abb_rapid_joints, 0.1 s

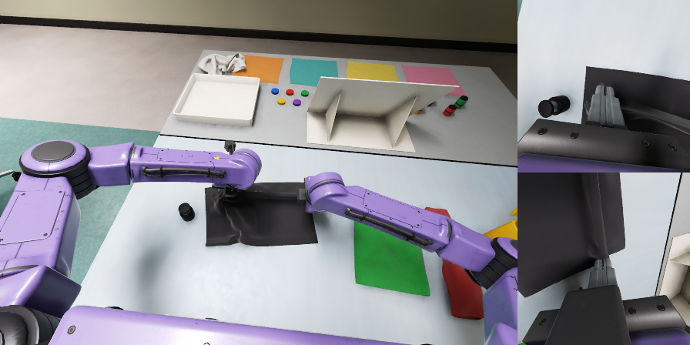R joints 53 43 103 117 -116 -94 5, 490 -108 62, 46 5 -89, 88 10 46, 2. L joints 83 33 75 106 -85 -114 -57, 491 156 72, 27 39 -88, 19 -92 -35, 3. Torso joints 718. Base. Head 6 54. Camera 122 7 684, 58 6 -81, 10 -100 0
T_ROB_R: MoveAbsJ [53.2,43.4,103.1,117.1,-116.3,-94.2,5.0], vmax, fine, tool0;
T_ROB_R: g_MoveTo 1.7;
T_ROB_L: MoveAbsJ [82.8,32.8,75.5,105.9,-85.0,-113.8,-56.9], vmax, fine, tool0;
T_ROB_L: g_MoveTo 3.0;
Set_torso [717.8];
Set_base [0.0,0.0,0.0];
Set_head [5.7,54.4];

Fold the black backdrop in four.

T_ROB_R: MoveAbsJ [52.1,44.8,102.2,120.2,-121.8,-93.3,7.4], vmax, fine, tool0;
T_ROB_R: g_MoveTo 1.9;
T_ROB_L: MoveAbsJ [84.3,30.8,73.2,107.1,-83.9,-117.5,-52.0], vmax, fine, tool0;
T_ROB_L: g_MoveTo 1.3;
Set_base [0.1,0.0,0.0];
Set_head [5.7,54.5];
